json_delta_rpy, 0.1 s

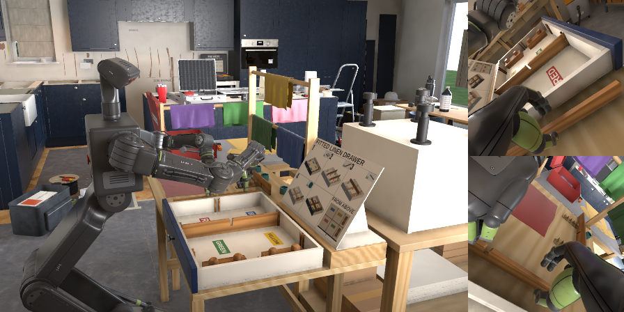R 561 47 78, 0 0 -100, 7 100 0, 40, tips 15 19 124, 24 74 125, 6 74 125, -10 40 66, -21 39 59. L 400 59 77, 0 0 -100, 7 100 0, 36, tips 15 -21 124, 24 -72 125, 7 -72 125, -10 -41 66, -21 -39 60. Base. Camera -115 -1511 717, 36 89 -28, 93 -37 0

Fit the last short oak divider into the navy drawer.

{"right": {"position": {"x": 0.0, "y": 0.0, "z": -5.0}}, "left": {"position": {"x": 0.0, "y": 0.0, "z": -5.0}}}
